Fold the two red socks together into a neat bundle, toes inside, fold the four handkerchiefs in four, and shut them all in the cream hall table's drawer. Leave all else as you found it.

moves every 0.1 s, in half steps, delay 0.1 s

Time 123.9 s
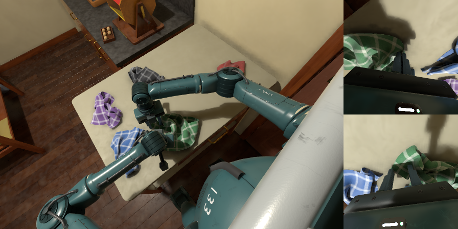C564 R464666321506599487593500537038e535612335 L474666302499595531400500499002e414615238

R500500500 L500500500500500500500
hold
hold
hold
hold
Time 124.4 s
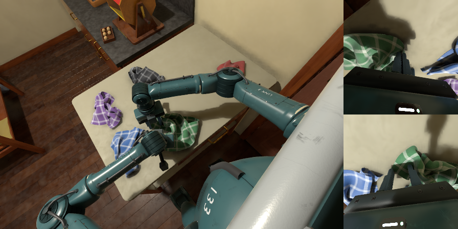C564 R464666321505599487593500537038e535613335 L474666302499595531400500499002e414615238

hold
hold
R500504500
R500506500
R500510500
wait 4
R500508500500498500495
hold
hold
hold
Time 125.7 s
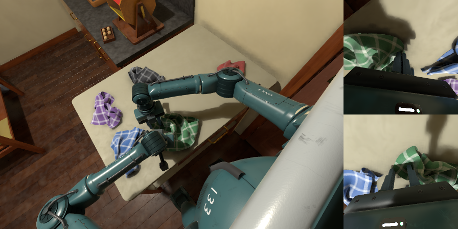C564 R464666321505599487593500537033e535613335 L474666301499595531400500499002e414615238

R501508502499500498496
hold
hold
hold
R500510500500500500496
hold
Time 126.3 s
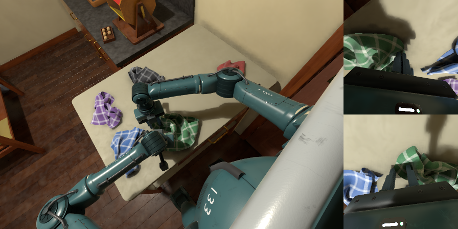C564 R464666321506599487593500537030e535613335 L474666301499595531400500499002e414615238

R503508500
hold
R501508502499500498497
R500510500499500498497
R500508500
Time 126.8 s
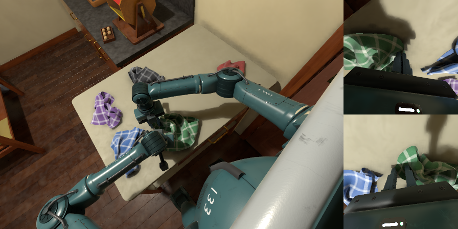C564 R464666321506599486593500537023e535613335 L474666301499595531400500499002e414615238

hold
R503510500500502500495
hold
R503508500
hold
R500510500499500498497
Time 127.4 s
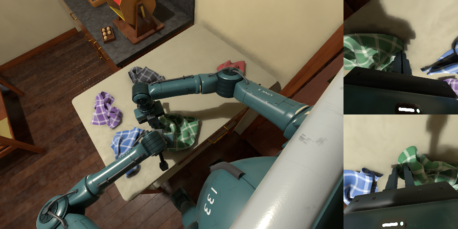C564 R464666321505599487593500537018e536613335 L474666301499595531400500499002e414615238

hold
R502508499500500500495
hold
hold
hold
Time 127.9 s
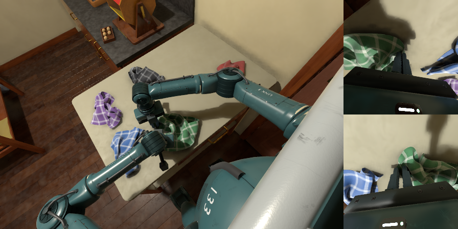C564 R464666321505599487593500537011e536613335 L474666302499595531400500499002e414615238

R503510500499498498497
R503510500499498498506
R500508500500500500497
hold
R502510499500500497504
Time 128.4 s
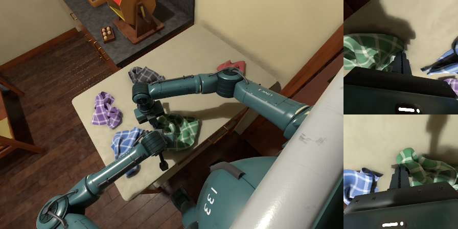C564 R464666321505599486593501537002e536613335 L474666302499595531400500499002e414615238

R503510500500500497500
R501508502500500500495
hold
hold
R503510500
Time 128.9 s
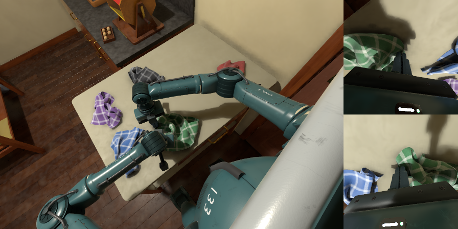C564 R464666321505599487593501537002e536613335 L474666301499595531400500499002e414615238

hold
hold
R503508500
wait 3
R502490503500508497500 L500482500
R503470508500516497500 L500462500
R502454509500518500500 L500452500
R502454509500518500500 L500454500
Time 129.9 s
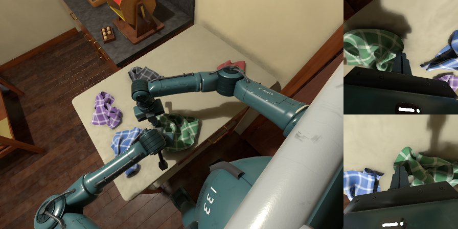C564 R464662322505599486595500530002e536612336 L474661301499595531400500499002e414613238

R505460514502524499500 L498460501
R510464520502528499500 L495464504497502500500
R513466523502530499500 L495468504497504500500
R513468523503530500500 L495466504497504500500
R514468522503532500500 L494468502
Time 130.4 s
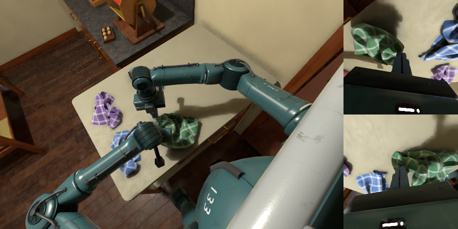C564 R466651326502599487600499506002e539608339 L473651302500595530400500501002e413608240

R514468522502532499500 L494466505498502501500
R513468523502530499500 L494468502497502500500
R513466523502530499500 L495466504497504500500
R514466522502530499500 L494468502
R513466523502530499500 L494466502497502500500
